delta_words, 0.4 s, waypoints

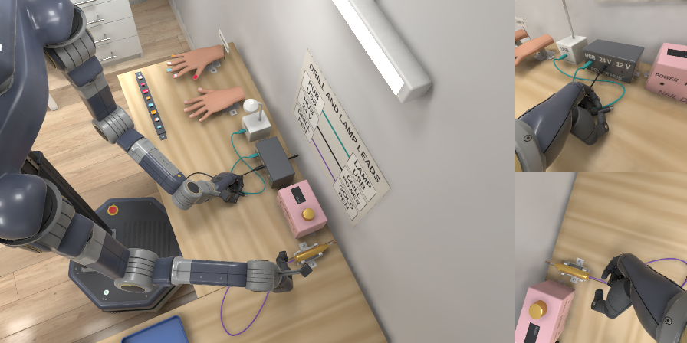R 160 1174 251, 21 65 73, 30 67 -68, 12, tips 18 28 106, 17 66 108, 7 43 74, -10 40 66, -21 39 59. L 21 1272 493, 51 85 -17, -31 -1 -95, 0, tips 18 -38 104, 20 -61 105, 6 -43 72, -10 -40 64, -21 -39 57. Base. Camera 2069, 6 91 41, 100 -6 0

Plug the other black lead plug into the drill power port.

R right 0 tipaway 0 open 1t500500500i500500500m500500499r500500500l500501499 L up 1 near 1 tipnear 1t502486492i501515493m500500498r500500498l501499498 B500500500
